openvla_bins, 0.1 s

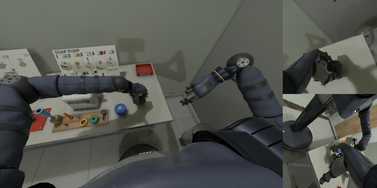R 255 13 495, -22 32 92, -77 53 -37, 96, tips 15 -12 123, 24 105 124, 6 106 125, -10 40 66, -21 39 60. L -6 26 611, -1 57 82, -81 48 -34, 39, tips 15 -20 124, 24 -73 126, 6 -74 125, -10 -40 66, -21 -39 60. Base. Head -16 55. Camera 1417, 0 -57 -82

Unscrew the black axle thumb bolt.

128 128 128 128 128 128 255 128 128 128 128 128 128 128 128 128 128 128 128 128 128 128 128 128 128 128 141 147 102 128 128 128 128 128 128 128 128 128 128 128 128 128 128 128 128 128 128 128 128
